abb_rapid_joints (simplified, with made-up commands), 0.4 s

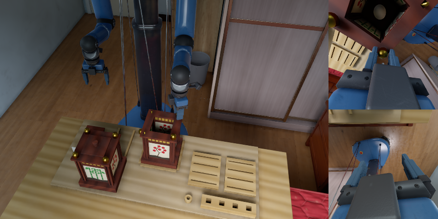R joints 2 -19 128 0 -109 -3, 310 -225 984, 0 0 -100, 0 -100 0, 94. L joints -4 18 91 0 -109 -70, 537 185 1002, 0 0 -100, -96 -28 0, 31. Torso joints 827. Base. Camera 1407 152 1940, -69 -2 -72, -3 100 0
T_ROB_R: MoveAbsJ [2.4,-18.9,128.5,-0.1,-109.3,-2.5], v10, fine, tool0;
T_ROB_R: g_MoveTo 94.0;
T_ROB_L: MoveAbsJ [-3.8,17.7,91.3,0.1,-109.1,-70.0], v10, fine, tool0;
T_ROB_L: g_MoveTo 30.9;
Set_torso [827.1];
Set_base [0.0,0.0,0.0];

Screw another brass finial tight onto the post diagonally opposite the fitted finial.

T_ROB_L: MoveAbsJ [-3.8,17.8,91.5,0.0,-109.2,-15.5], v10, fine, tool0;
